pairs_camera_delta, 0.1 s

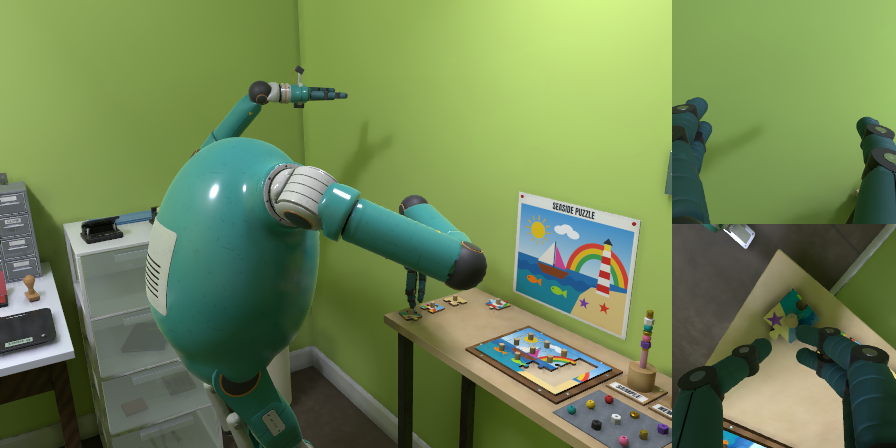R 198 190 1438, 4 96 28, 34 -27 90, 21, tips 0 -20 146, 12 18 146, -12 18 147. L 1 -399 1752, 97 -4 26, 26 25 -93, 126, tips 0 75 145, 12 -74 147, -12 -74 147. Base. Camera 650, -3 -96 -28

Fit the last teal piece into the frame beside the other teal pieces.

R: position x=-8 y=+3 z=+11 rotation rx=+0.2 ry=-2.1 rz=-0.1 grip=+1 thumb thumb_x=+0 thumb_y=+0 thumb_z=+0 index index_x=+0 index_y=+0 index_z=+0 middle middle_x=+0 middle_y=+0 middle_z=+0 | L: position x=+0 y=+1 z=+0 rotation rx=+0.0 ry=+0.0 rz=+0.1 | base forward=+0 left=+0 turn_left=+0.0
